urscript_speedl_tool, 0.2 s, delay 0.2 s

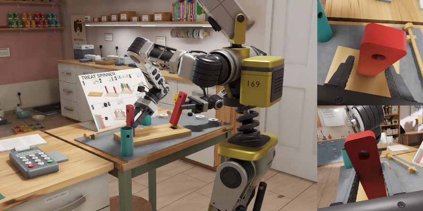R 99 388 1620, -88 -3 -48, -47 -12 87, 39. L -120 436 1500, -62 70 -37, -51 0 86, 56. Base. Camera 1390, 0 23 97, 100 1 0

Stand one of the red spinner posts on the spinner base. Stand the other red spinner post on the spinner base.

speedl(in_tool([-0.035, -0.011, 0.008, 0.00, 0.00, 0.00]), a=5) # right
rq_move(187) # right
speedl(in_tool([0.000, 0.000, 0.000, 0.00, 0.00, 0.00]), a=5) # left
rq_move(125) # left
set_base([0.000, 0.000, 0.00])
